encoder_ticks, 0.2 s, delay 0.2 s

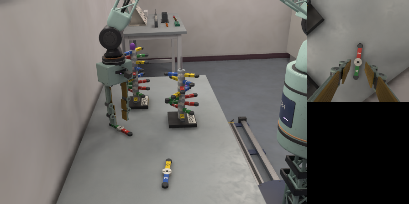R joints 0 51 100 0 29 47, 832 -6 64, 0 0 -100, 74 67 0, 50. Torso joints 149. Camera 679 1141 645, 1 -91 -41, -100 1 -4
2053,2628,3185,2049,2376,2585,50,149

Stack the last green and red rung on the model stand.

2052,2657,3185,2050,2347,2586,50,149
